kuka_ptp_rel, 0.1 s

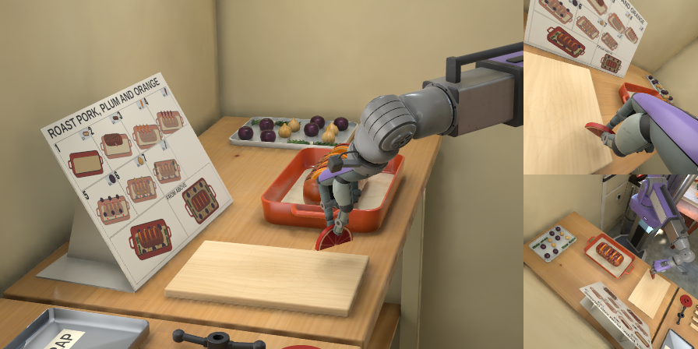R joints -65 87 104 -37 -89 93, 403 495 84, 0 1 -100, 89 -45 0, 0, tips 16 42 122, 16 60 122, 6 35 80, -8 29 68, -16 31 59. Torso joints 672. Base. Camera -222 1684 648, 51 -79 -33, -84 -54 -2

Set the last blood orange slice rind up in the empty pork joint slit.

PTP_REL {A1 2.16, A2 0.70, A3 -7.5, A4 0.13, A5 -1.42, A6 0.76}
